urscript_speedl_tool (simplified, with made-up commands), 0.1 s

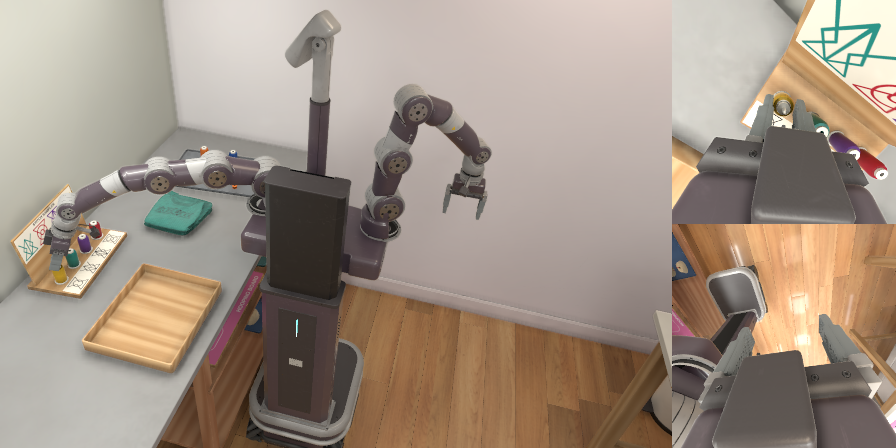R 473 1036 1379, 0 100 0, 97 0 -24, 94. L -788 1219 1242, -37 92 -10, -27 0 96, 30. Base. Camera 1316, 4 63 78, 100 -7 0

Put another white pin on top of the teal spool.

right: speedl(in_tool([0.000, 0.000, 0.000, 0.00, 0.00, 0.00]), a=5)
right: rq_move(0)
left: speedl(in_tool([-0.016, 0.091, -0.110, -0.09, 0.00, 0.20]), a=5)
left: rq_move(174)
set_base([0.000, 0.000, 0.00])
